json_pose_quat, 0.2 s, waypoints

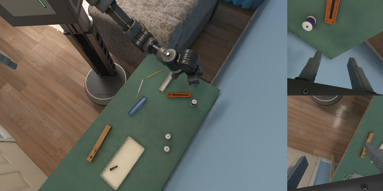R 456 22 1299, 0 0 -100, 0 100 0, 110. L 363 778 954, 1 38 -92, -100 2 0, 50. Camera 702 551 1671, -34 -7 -94, -1 100 -7
{"right": {"position": [0.456, 0.022, 1.299], "rotation": [0.000, 0.000, -1.000, 0.001], "gripper": 0.110}, "left": {"position": [0.363, 0.778, 0.954], "rotation": [0.141, -0.686, 0.701, 0.135], "gripper": 0.050}}

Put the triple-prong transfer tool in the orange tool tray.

{"left": {"position": [0.362, 0.779, 0.955], "rotation": [0.140, -0.686, 0.700, 0.139]}}
